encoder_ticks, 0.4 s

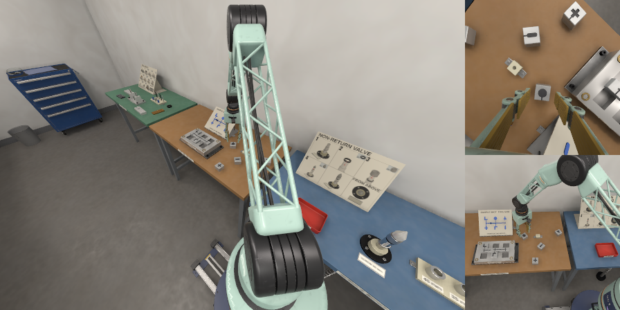R joints 42 53 90 0 37 15, 676 -576 78, 0 0 -100, 83 55 0, 68. Torso joints 225. Camera 35 148 819, 49 -54 -69, -74 -67 0
2523,2653,3072,2048,2466,2215,68,225

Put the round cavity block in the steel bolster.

2523,2672,3072,2048,2447,2215,68,225
